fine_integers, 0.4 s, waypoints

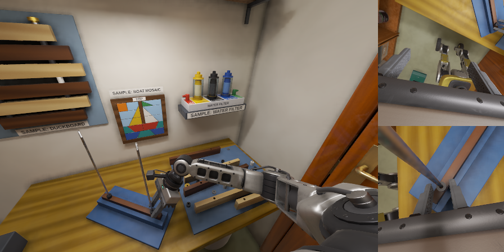R 422 -84 76, 6 60 -80, 100 -9 0, 31. L 330 220 446, 0 0 -100, 0 -100 0, 110. Base. Head -32 29. Camera 117 -48 579, 74 -47 -48, -53 -85 0
42243,-8407,7600,-19450,-17736,-6523,3087,32996,22004,44566,31411,15,-7,11000,0,0,0,-5596,5001

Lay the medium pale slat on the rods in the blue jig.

43830,-22886,10037,-21003,-18454,-4729,3087,32984,21981,44577,31413,16,-4,11000,-2,2,-3,-5599,5007
